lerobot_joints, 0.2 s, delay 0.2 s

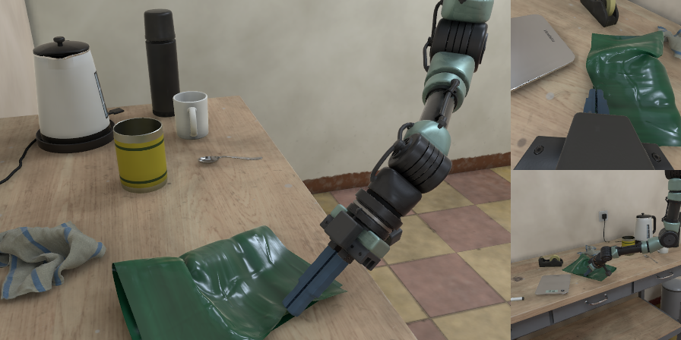R joints 51 3 -120 80 -36 -48 48, 341 365 24, 63 33 -70, 58 -80 14, 2. Torso joints 842. Camera 348 889 490, 7 -89 -46, -100 -8 -1
{"j1.pos": 51.0, "j2.pos": 3.1, "j3.pos": -120.3, "j4.pos": 80.5, "j5.pos": -36.3, "j6.pos": -48.4, "j7.pos": 48.1, "grip.pos": 2, "t1.pos": 841.6}

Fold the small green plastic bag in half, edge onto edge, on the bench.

{"j1.pos": 50.7, "j2.pos": 4.1, "j3.pos": -120.7, "j4.pos": 81.1, "j5.pos": -35.2, "j6.pos": -48.6, "j7.pos": 47.9, "grip.pos": 5, "t1.pos": 841.6}
